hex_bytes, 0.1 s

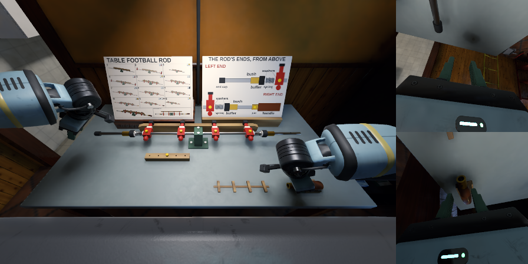R 361 472 198, 53 85 0, 0 0 100, 43. L -468 365 349, -63 77 1, 0 1 -100, 36. Base. Head 0 46. Camera 1430, 0 72 69, 100 0 0

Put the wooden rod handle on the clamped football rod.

8008008008008008009CF7FE80D7F9800800800AB2800800800800800
